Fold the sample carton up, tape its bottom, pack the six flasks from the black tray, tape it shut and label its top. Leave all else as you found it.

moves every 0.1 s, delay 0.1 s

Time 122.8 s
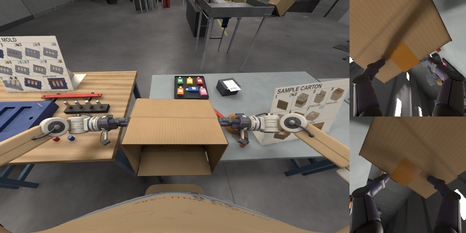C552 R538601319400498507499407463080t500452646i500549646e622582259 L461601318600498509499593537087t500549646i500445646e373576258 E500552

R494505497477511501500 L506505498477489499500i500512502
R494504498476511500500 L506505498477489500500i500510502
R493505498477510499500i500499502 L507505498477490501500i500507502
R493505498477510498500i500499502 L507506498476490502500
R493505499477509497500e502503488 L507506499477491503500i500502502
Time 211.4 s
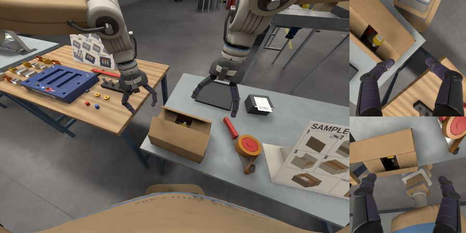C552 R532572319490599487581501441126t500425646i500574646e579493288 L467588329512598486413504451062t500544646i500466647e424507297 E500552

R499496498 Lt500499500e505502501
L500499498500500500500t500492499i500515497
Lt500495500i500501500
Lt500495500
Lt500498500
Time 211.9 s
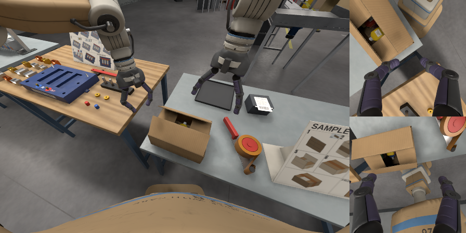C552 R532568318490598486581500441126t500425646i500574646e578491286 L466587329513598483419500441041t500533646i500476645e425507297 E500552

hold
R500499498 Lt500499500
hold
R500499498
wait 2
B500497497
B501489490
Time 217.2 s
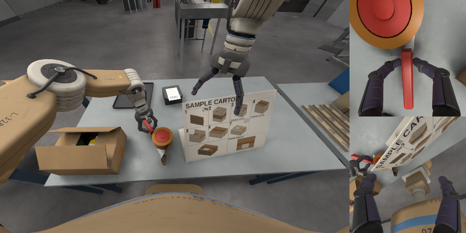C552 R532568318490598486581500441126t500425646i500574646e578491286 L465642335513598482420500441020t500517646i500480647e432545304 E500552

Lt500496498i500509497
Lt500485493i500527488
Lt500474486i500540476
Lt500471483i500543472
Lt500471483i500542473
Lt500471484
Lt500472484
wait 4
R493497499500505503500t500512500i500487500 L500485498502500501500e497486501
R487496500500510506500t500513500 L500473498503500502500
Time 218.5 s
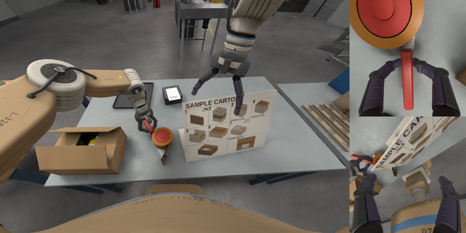C552 R532568318490598486581500441126t500425646i500574646e578491286 L465642335513598482420500441015t500515645i500483646e432545304 E500552

R485496500501512507500t500510500i500489500 L500469497504500503500
R484496500501512507500t500506501i500490502 L501468497504500502500
R486496501500512507500t500498500i500499500 L500468497503500502500
R487496501499512507500t500499499 L500469497503501502500
R489496501499512507500t500499500i500497500 L500469497503501503500
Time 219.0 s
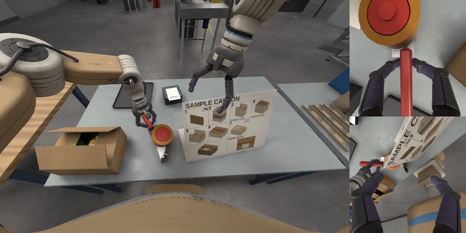C552 R523567319475596490565509424103t500438647i500558648e585496289 L465626334508599490419500441015t500514644i500483646e427529303 E500552

R490497502499511507500t500515502i500477501 L501469497503500503500
R492498502499511507500t500501500i500502500 L501469496503501502500t500473486i500544472
R493498502499512507500i500508499 L501469496504501502500
R494497502499512508500 L501469496505501503500e502477494
R495498502498511508500 L501470496506501504500
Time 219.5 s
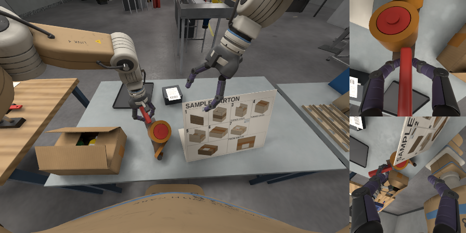C552 R518566321461592495545515412100t500440647i500557648e592501290 L465610333502600498419501442015t500514644i500483646e426518301 E500552

R495498502498511507500 L501470495506501505500
R495499502498511507500 L501470495505501504500
R494499502497511507500 L501470497503500502500
R493499502497511507500 L498469499501501499500e500480491
R492499501497511508500 L490461503504506494500e477476486
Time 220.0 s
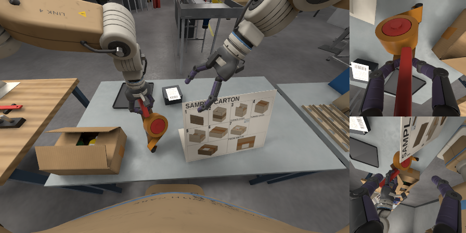C552 R514565323449586501523515404104t500439646i500560647e598507291 L465595332495600508418500443015t500514645i500483647e426506296 E500552

R490499501497511508500 L481454508509511488500e452478481
R487499501497511507500 L474448511512515483500e435483474
R485499501497511507500 L471443511514517481500e430491468
R485499500497511508500 L477442509515517481500e437500466
R484500500497511508500 L485440507517517480500e446506467
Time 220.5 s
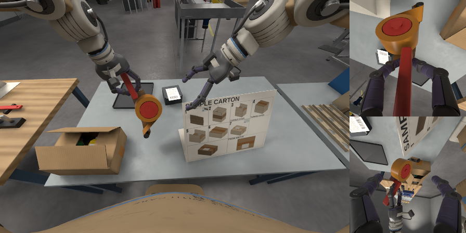C552 R509565324439579507504511401104t500439646i500560647e601512292 L456572338520595523411527464015t500514645i500483647e401499285 E500552

R483499499497510508500 L497441504517517479500e457511472
R481499499496510509500 L508445501517515479500e468514479
R480500499496510509500 L523448498518513479500e476517487
R481499499496509508500 L532454496517512479500i500544470e483517494
R489499499498506505500 L522472497510507487500
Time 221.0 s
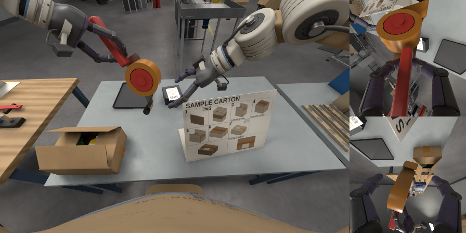C552 R499565325430570514483503402104t500439646i500560647e600518295 L459542340561569539424564505015t500514645i500483647e380504271 E500552

L509489498504502494500
hold
hold
L501498498
hold
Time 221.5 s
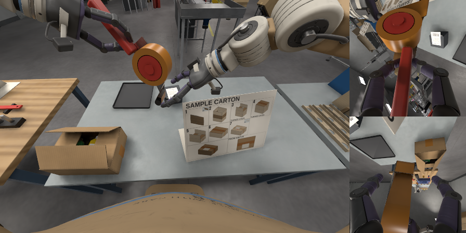C552 R495565325428567517477500403104t500439646i500560647e599520296 L464535340570558542432571516015t500514645i500483647e377506270 E500552

L502498498
R502498499 L503499498
hold
hold
hold
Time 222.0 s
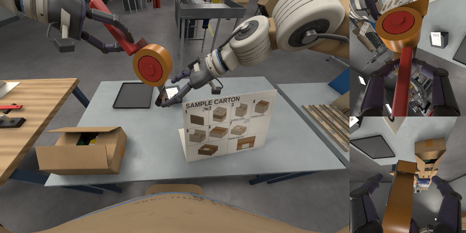C552 R496565325428567517477500403104t500439646i500560647e599520296 L465535340570558542432571516015t500514645i500483647e377506270 E500552

B499501501
B496508505
B492518513
B487527520
B482536526
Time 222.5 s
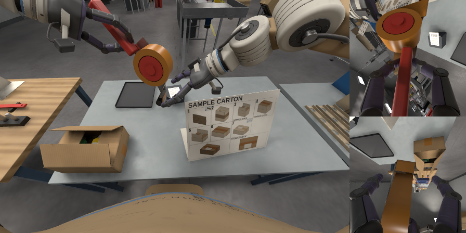C552 R495565325427567517477500403104t500439646i500560647e595520295 L465535339570558542432571516015t500514645i500483647e373506267 E500552

L497498498 B479542530
B476547534
R501499499 B476549536
B476547535
B478543531
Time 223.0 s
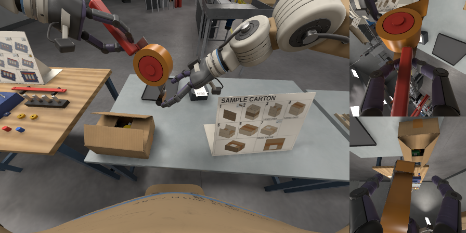C552 R496565325428567517477500403104t500439646i500560647e599520296 L465535340570558542432571516015t500514645i500483647e377506270 E500552

L503498498499501499500 B481538527
Lt500474486i500544469 B486529521
B491519514
B496509507
hold
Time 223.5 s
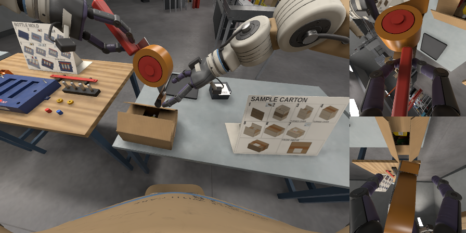C552 R497565326428567517477500403104t500439646i500560647e601520296 L466535340571558541432572516015t500514645i500483647e379506272 E500552

hold
L500497498
hold
hold
hold
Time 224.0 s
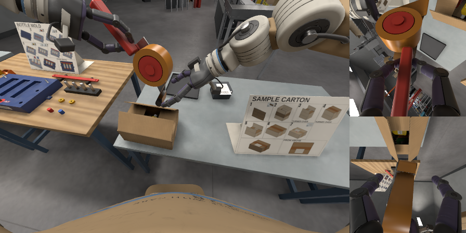C552 R496565325428567517477500403104t500439646i500560647e599520296 L465535340571558541432572516015t500514645i500483647e377507270 E500552

hold
R522505503499499501500 L496503495500500500500
R541512508498498501500 L490509491500500501500
R542522512498498501500 L490511490
R529532516 L493511493
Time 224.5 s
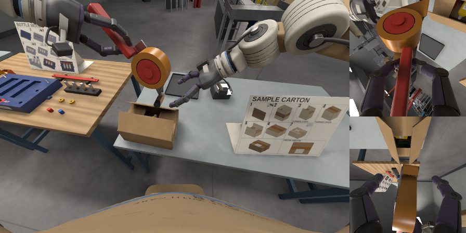C552 R504568327427567515479499402104t500439646i500560647e606523293 L463538338570558541432571516015t500514644i500483647e376508269 E500552

R504537514 L501512499
R483539510501501500500 L508513504
R466532502502502499500 L511514507499500498500
R460524496502503499500e467510516 L511513506
R473512495e478504512 L507506502500500498500
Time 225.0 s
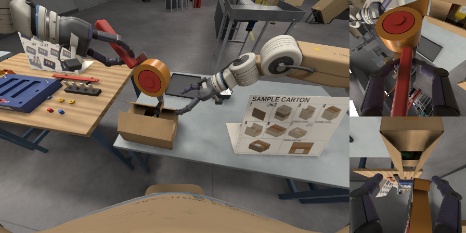C552 R503587333427567515479498402104t500439646i500560647e603535296 L464546339570559540432571515015t500514644i500483647e375512271 E500552

R490503496e491504505 Lt500474487i500545468
R499498497e498502501
hold
hold
hold
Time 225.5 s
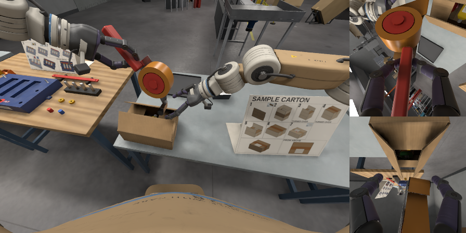C552 R496590333427567517477500403104t500439646i500560647e598536299 L466548340571558541432572516015t500514645i500483647e375512272 E500552

R500498499 L499498499
R499498499 L498497499
hold
hold
hold
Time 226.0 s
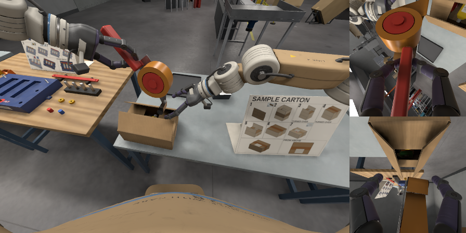C552 R496590333427567517477500403104t500439646i500560647e598536299 L465548340571558541432572516015t500514645i500483647e375513272 E500552

R501518499500499500500 L504504501
R501536499 L507510504500499499500
R501539500501499500500 L508513506500499498500
R501535500501499500500 L508513505500499498500
R501528498 L507513504
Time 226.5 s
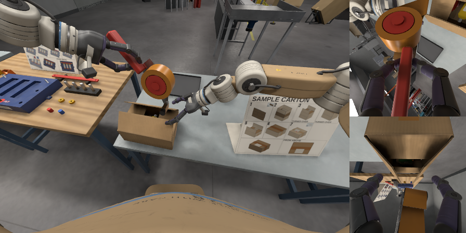C552 R496604333427567516479500402104t500439646i500560647e596546299 L467553343571557541433573515015t500514645i500483647e377515275 E500552

R501523497 L508514503
R501521498 L509520501500499498500e505508509
R501522499t500501500 L510526498499499497500
R501524499i500499500 L508526497
R502524499 L506523497
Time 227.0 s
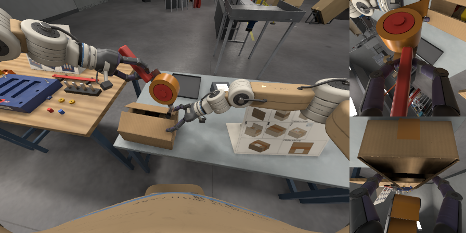C552 R496615333427566516479500402105t500439646i500561647e595552299 L471563344571556542434574514015t500514645i500483647e378519279 E500552

R502518498 L504519498
R502513498 L502517499
Ri500499500 L501515499500500500500
Ri500499501 L500512499501500503500
L499506499502500510500
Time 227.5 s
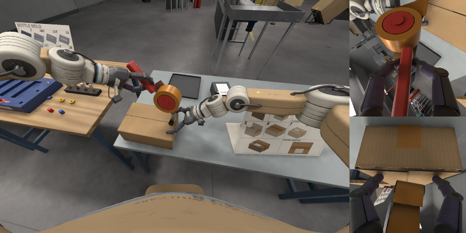C552 R495620334426565516479500402103t500440646i500561646e595555299 L473575344571556542434574514015t500514645i500483647e379525282 E500552

Ri500498501 L499502499503500516500
Rt500499500i500498501 L498500499504500518500e521474509
Rt500498500 L498501499504500518500
L498501500504500519500
L498501500503500519500t500470484i500540473
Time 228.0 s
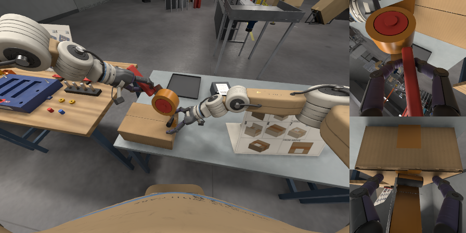C552 R495620334426566516479500402104t500440646i500561646e594555299 L472578345554570546417553518015t500517646i500486644e387516286 E500552

L498501499502500512500i500538475
Ri500498502
R502508498 L498502499500500503500t500467482i500537477
Rt500498501
Ri500498501
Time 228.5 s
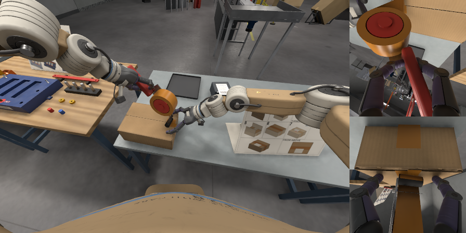C552 R495620334426565515480500402103t500440646i500560647e594555299 L471578345543576548410539520016t500520647i500487643e393510288 E500552

L497502498
Rt500497500 L490503497502498502500
Rt500497499 L482503496504496502500
L477503496504496501500
L476503497503496501500t500467481i500536478
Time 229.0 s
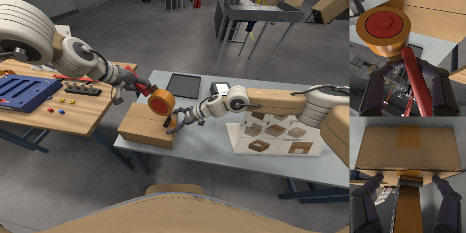C552 R495620334426565516479500402103t500440647i500560647e594555299 L466578344542574552410539517016t500520647i500487643e387512285 E500552

Ri500499500 L475504499503496502500e487502490
L474503500502497502500
L473503501501498501500
Rt500497499 L473503503501498501500
L473503504
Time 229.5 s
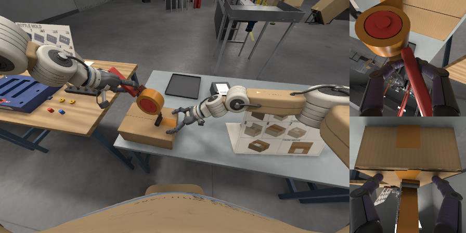C552 R495620334426565516479500402103t500440646i500560646e594556299 L454579345541572556410541514016t500519647i500487643e379515279 E500552

L474503504501499502500t500467481i500536479
L473503504
L474503504500500502500
L474503504500500502500
L474503504500500502500
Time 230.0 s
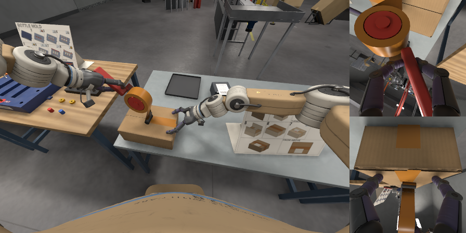C552 R495620334426565515480500402104t500439646i500560646e595555299 L441580347542570558410543513016t500519647i500486643e371520271 E500552

Ri500500501 L474503505
L473503505500500502500t500466480i500536480e494504491
L474503504e495501491
L473503504501499502500
Rt500497500 L474503505501499502500
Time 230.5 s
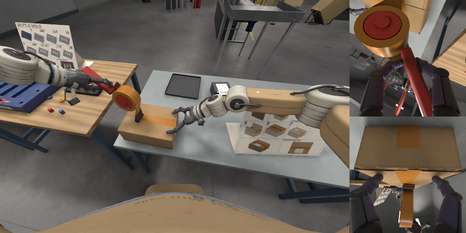C552 R495620334426565515480500402104t500439646i500560647e595555299 L427580350543570557411544513016t500519647i500486643e366524264 E500552

L474503505500500502500
L473502505500500502500
L475502504
Rt500497500 L485502502t500466480i500536481
hold
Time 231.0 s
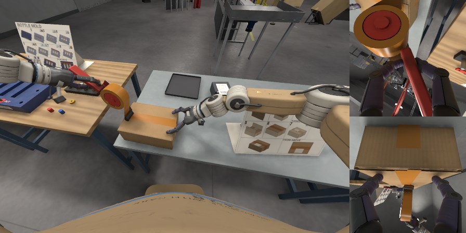C552 R496620334426566515480500402103t500440646i500560647e595555299 L412581353544569557412546512016t500519647i500486644e364526260 E500552

hold
hold
L497501502500500502500
Ri500501501 L495501506
L494501507
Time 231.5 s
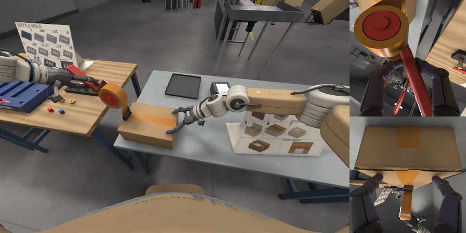C552 R496620334426566515479500402103t500440646i500560647e595555299 L411581354545569557412547512016t500518647i500485644e364526260 E500552

L494501506501500502500
Ri500501500 L494501501503499495500
L495502496506498487500
L494501494507497483500t500467479
L494500494506497483500
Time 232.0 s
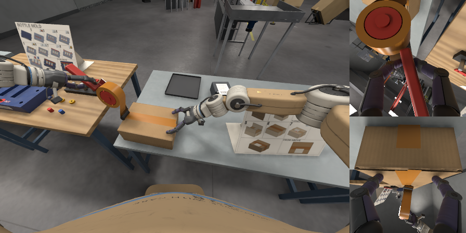C552 R496620334426566515479500402103t500440646i500560647e595555299 L408582355554557562421560513015t500516645i500484645e361532256 E500552

L492498496505498486500t500469481i500539478
L488497498504499491500t500471483i500542476
L484496501503499496500i500543474
Rt500496499 L482497502
L489503502501500500500t500476487i500547470
